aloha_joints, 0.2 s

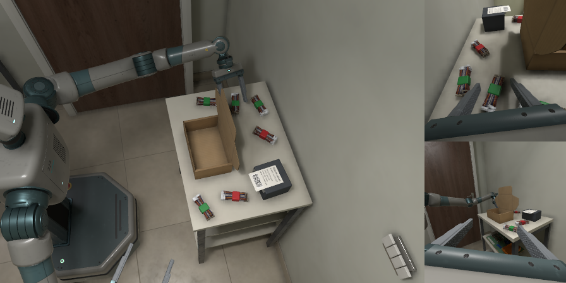R joints -2 43 41 120 -55 81 -29, 438 -370 149, 43 90 -7, 88 -43 -20, 128. L joints 73 29 -39 46 -92 89 -64, 829 262 33, 20 -65 -73, -96 -29 0, 86. Torso joints 521. Base. Camera 571 -599 1296, 9 47 -88, 99 -13 3
[1.275, 0.505, -0.689, 0.802, -1.602, 1.552, -1.116, 0.67, -0.031, 0.750, 0.721, 2.088, -0.958, 1.407, -0.512, 1.00, 0.521, 0.000, 0.000, 0.000]

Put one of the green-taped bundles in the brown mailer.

[1.263, 0.497, -0.693, 0.798, -1.604, 1.536, -1.122, 0.67, -0.031, 0.749, 0.721, 2.089, -0.958, 1.407, -0.512, 1.00, 0.521, 0.000, 0.000, 0.000]
